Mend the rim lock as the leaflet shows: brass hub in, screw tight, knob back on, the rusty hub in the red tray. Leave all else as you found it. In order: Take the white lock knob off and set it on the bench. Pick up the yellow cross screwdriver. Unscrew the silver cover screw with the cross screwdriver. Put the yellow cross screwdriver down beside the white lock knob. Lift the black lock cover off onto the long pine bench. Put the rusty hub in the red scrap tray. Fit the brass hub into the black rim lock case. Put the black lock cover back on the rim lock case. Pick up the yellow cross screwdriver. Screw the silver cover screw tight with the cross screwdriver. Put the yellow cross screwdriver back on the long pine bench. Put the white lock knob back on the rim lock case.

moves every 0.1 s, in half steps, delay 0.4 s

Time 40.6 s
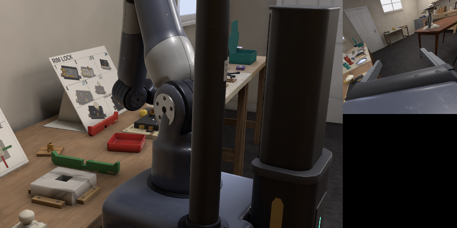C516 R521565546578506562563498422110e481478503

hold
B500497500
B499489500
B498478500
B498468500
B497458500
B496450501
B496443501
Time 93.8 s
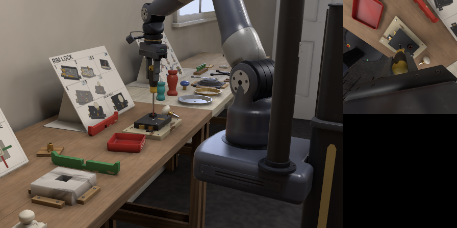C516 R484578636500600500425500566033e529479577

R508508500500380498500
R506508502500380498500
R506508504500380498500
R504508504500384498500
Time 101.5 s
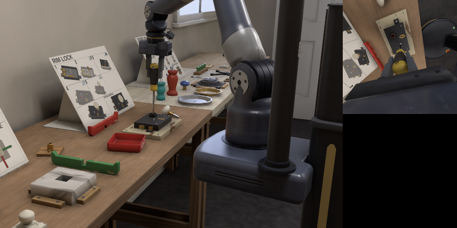C516 R485574639497600499591502459033e531478577

R522510534468584518500
R522514534464582518500
R524516536462580517500
R526520536458580515500
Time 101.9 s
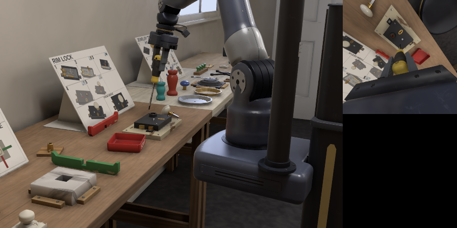C516 R489571644478597489552502414033e536479582

R527522538456578515500
R527524540454576517500
R527526540452574517500
R527528538450572517500
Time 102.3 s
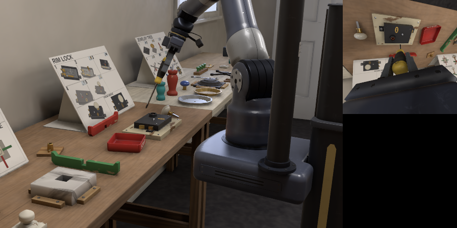C516 R493574651460590483501482402033e540482589

R527530540446570517500
R527530542444568517500
R527532542442566519500
R529534544442564521500
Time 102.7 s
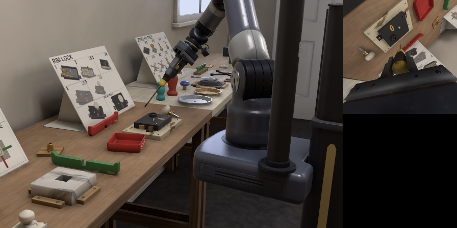C516 R499580661437575482450443435033e547491601

R529534544440562523500
R529536544438558525500
R531538544436556527500
R531540546434554527500
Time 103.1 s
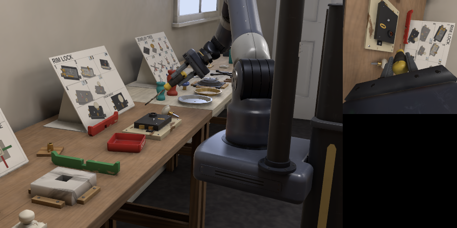C516 R504586669422561487441421486033e552498609

R531542546434552529500
R529546544434550533500
R531548544434546537500
R531552544433544539500
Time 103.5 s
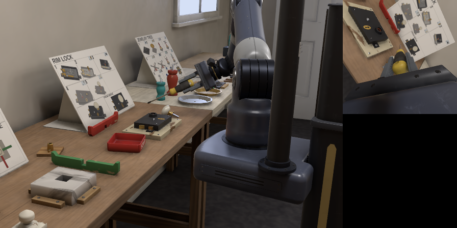C516 R512596681408539501467422554033e562514620

R529558540433540541500
R522560534437536541500
R516558522448526533500
R508550510468516522500
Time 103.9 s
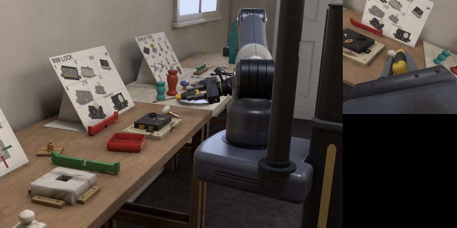C516 R518606691404519520510457590033e568530626

R502528502486506510500
hold
R498498498500500500500
hold
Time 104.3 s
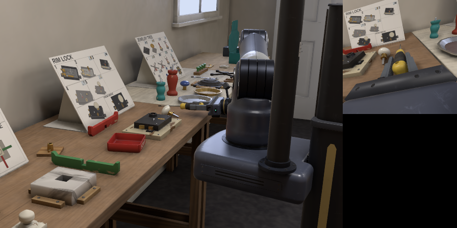C516 R522618696406507533532496595033e570543629

hold
R496498498
R494498500
R496502500
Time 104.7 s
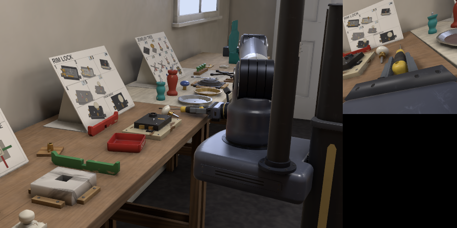C516 R522620697406505534534501594033e570547630

R498506498
R500508498
R500508498
hold
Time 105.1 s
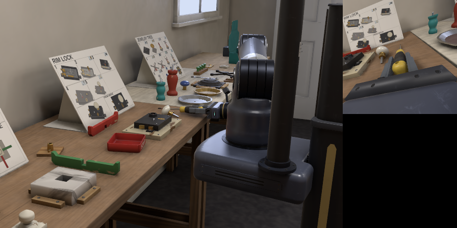C516 R521621697406505534534501594033e569548630

hold
hold
R500500498500500498513
hold
